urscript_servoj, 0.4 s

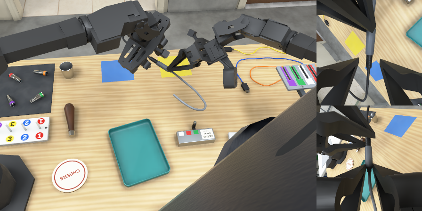R joints 49 21 79 44 52 162, 346 26 1048, -9 74 -66, 71 -42 -56, 11. L joints 57 13 80 -15 66 116, 373 82 1053, 38 -16 -91, -74 53 -41, 36. Camera -139 69 1561, 58 -2 -81, 4 -100 5
servoj([0.8493, 0.3709, 1.3776, 0.7763, 0.9142, 2.8192]) # right
rq_move(212) # right
servoj([0.9864, 0.2299, 1.4030, -0.2554, 1.1567, 2.0160]) # left
rq_move(117) # left

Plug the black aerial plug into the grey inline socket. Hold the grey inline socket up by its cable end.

rq_move(250) # right
servoj([0.9915, 0.1744, 1.4043, -0.2306, 1.1979, 1.9953]) # left
rq_move(119) # left
